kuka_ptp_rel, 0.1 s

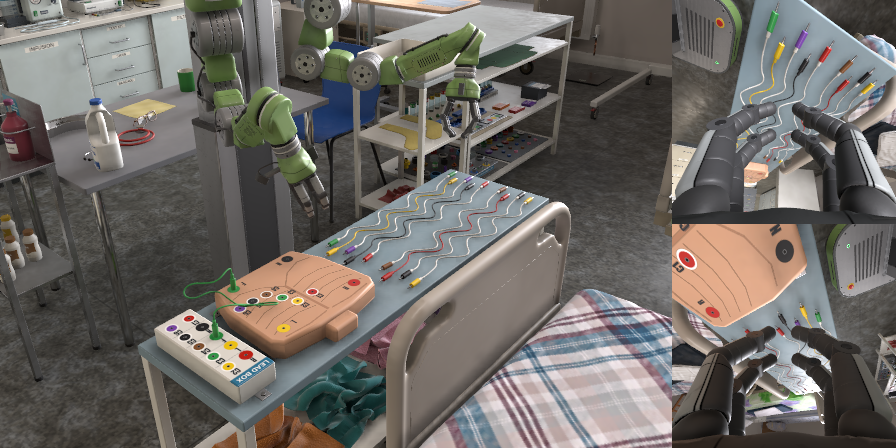R joints 24 -15 79 57 128 165 -63, 487 -280 171, 14 31 -94, -91 41 0, 16, tips 18 -16 147, 18 16 146, -18 17 147, -18 -17 147. L joints 26 -20 90 46 85 -152 -107, 482 295 168, 15 -31 -94, 90 43 0, 17, tips 18 16 146, 18 -16 146, -18 -17 147, -18 17 147. Torso joints 721. Base. Camera 1464 -1213 855, -61 63 -48, 73 69 -3

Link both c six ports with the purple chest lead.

R: PTP_REL {A1 0.06, A2 0.13, A3 -0.11, A4 -0.07, A5 0.06, A6 -0.03, A7 -0.03}
R: GRIP(16.7)
L: PTP_REL {A1 -0.10, A2 0.00, A3 0.00, A4 0.02, A5 -0.06, A6 0.02, A7 0.06}
L: GRIP(16.9)
SET_base({forward 0.6, left 5.0, turn_left 0.00})
